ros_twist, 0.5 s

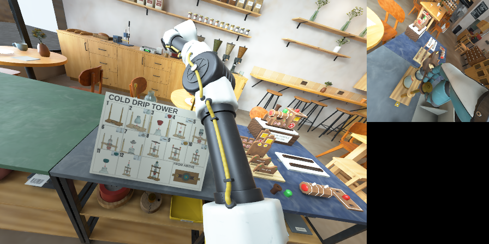R 433 -656 1068, 1 0 -100, -86 -51 -1, 25, tips 4 28 123, 24 65 125, 5 69 126, -10 43 56, -22 42 51. Base. Head -57 23. Camera 180 -83 1238, 37 -77 -51, -81 -54 23

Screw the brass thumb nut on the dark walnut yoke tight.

twist: {linear: {x: -0.005, y: 0.004, z: 0.002}, angular: {x: 0.01, y: 0.00, z: 0.56}}
gripper: {position: 0.032}
thumb: {thumb_x: 0.019, thumb_y: -0.006, thumb_z: 0.003}
index: {index_x: 0.000, index_y: 0.007, index_z: 0.000}
middle: {middle_x: 0.002, middle_y: -0.001, middle_z: -0.001}
ring: {ring_x: 0.001, ring_y: -0.004, ring_z: 0.012}
little: {little_x: 0.000, little_y: -0.004, little_z: 0.013}
cmd_vel: {linear: {x: 0.000, y: 0.000}, angular: {z: 0.000}}
head: {pan: 0.00, tilt: 0.00}
